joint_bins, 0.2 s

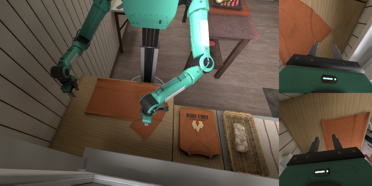R joints 22 36 -10 91 39 -105 99, 577 -440 1075, 3 1 -100, -100 0 -3, 45. L joints 60 14 -69 65 57 -87 -43, 695 69 1075, 3 -1 -100, 100 0 3, 48. Torso joints 931. Base. Camera 980 77 1871, -50 -9 -86, -16 99 -1

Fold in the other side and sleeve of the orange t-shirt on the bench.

140 127 120 116 129 127 127 105 135 118 127 104 133 131 116 110 127 128 128 128
